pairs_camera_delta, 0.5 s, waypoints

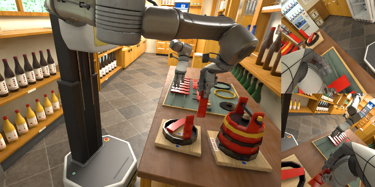R 253 2 646, -3 92 40, -3 -40 92, 5, tips 17 40 134, 26 62 135, 6 61 135, -11 46 60. L 238 -61 1063, -2 91 42, 29 -40 87, 37, tips 14 -24 134, 26 -77 135, 7 -78 135, -11 -43 72. Base. Camera 1267, 4 -90 -43

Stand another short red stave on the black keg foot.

R: position x=-24 y=+37 z=-44 rotation rx=+1.1 ry=-33.7 rz=-15.6 grip=-5 thumb thumb_x=+0 thumb_y=+16 thumb_z=-6 index index_x=-2 index_y=-8 index_z=-3 middle middle_x=+0 middle_y=-9 middle_z=-5 ring ring_x=+0 ring_y=-1 ring_z=+1 | L: position x=+1 y=+11 z=+8 rotation rx=+0.2 ry=-0.4 rz=+1.3 grip=+1 thumb thumb_x=+0 thumb_y=+0 thumb_z=+0 index index_x=+0 index_y=+0 index_z=+0 middle middle_x=+0 middle_y=+0 middle_z=+0 ring ring_x=+0 ring_y=+0 ring_z=+0 | base forward=+0 left=+0 turn_left=+0.0
